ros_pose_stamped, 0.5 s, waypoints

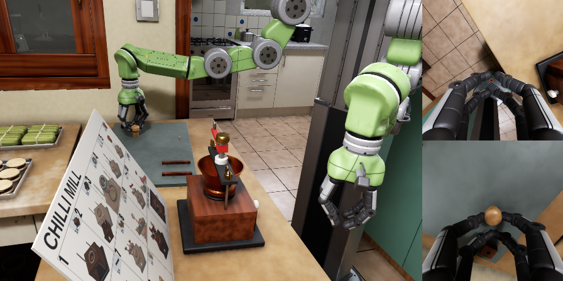R 554 -468 50, 0 0 -100, 99 11 0, 23, tips 18 -18 146, 18 21 146, -18 6 145, -18 -3 146. L 435 327 117, 0 0 -100, 59 -81 0, 4, tips 18 10 147, 18 -10 147, -18 -10 147, -18 10 147. Base. Camera 935 569 490, -53 -74 -42, -82 57 5
right_pose: {position: {x: 0.5539, y: -0.4680, z: 0.0500}, orientation: {x: -0.665, y: -0.747, z: 0.002, w: 0.000}}
right_gripper: {position: 0.0232}
right_thumb: {thumb_x: 0.0183, thumb_y: -0.0182, thumb_z: 0.1457}
right_index: {index_x: 0.0184, index_y: 0.0210, index_z: 0.1458}
right_middle: {middle_x: -0.0184, middle_y: 0.0059, middle_z: 0.1454}
right_ring: {ring_x: -0.0184, ring_y: -0.0033, ring_z: 0.1459}
left_pose: {position: {x: 0.4346, y: 0.3271, z: 0.1169}, orientation: {x: -0.951, y: -0.309, z: 0.002, w: 0.001}}
left_gripper: {position: 0.0037}
left_thumb: {thumb_x: 0.0183, thumb_y: 0.0098, thumb_z: 0.1468}
left_index: {index_x: 0.0184, index_y: -0.0098, index_z: 0.1466}
left_middle: {middle_x: -0.0184, middle_y: -0.0098, middle_z: 0.1466}
left_ring: {ring_x: -0.0184, ring_y: 0.0102, ring_z: 0.1468}
base: {forward: 0.0000, left: 0.0000, turn_left: 0.000}

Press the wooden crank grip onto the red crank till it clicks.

right_pose: {position: {x: 0.5539, y: -0.4046, z: 0.0992}, orientation: {x: -0.623, y: -0.782, z: 0.001, w: -0.001}}
right_gripper: {position: 0.0082}
right_thumb: {thumb_x: 0.0183, thumb_y: 0.0099, thumb_z: 0.1314}
right_index: {index_x: 0.0184, index_y: -0.0189, index_z: 0.1233}
right_middle: {middle_x: -0.0184, middle_y: -0.0311, middle_z: 0.1184}
right_ring: {ring_x: -0.0184, ring_y: 0.0350, ring_z: 0.1162}
left_pose: {position: {x: 0.4346, y: 0.3268, z: 0.1170}, orientation: {x: -0.951, y: -0.309, z: 0.003, w: 0.001}}
left_gripper: {position: 0.0039}
left_thumb: {thumb_x: 0.0183, thumb_y: 0.0103, thumb_z: 0.1468}
left_index: {index_x: 0.0184, index_y: -0.0096, index_z: 0.1470}
left_middle: {middle_x: -0.0184, middle_y: -0.0096, middle_z: 0.1470}
left_ring: {ring_x: -0.0184, ring_y: 0.0104, ring_z: 0.1470}
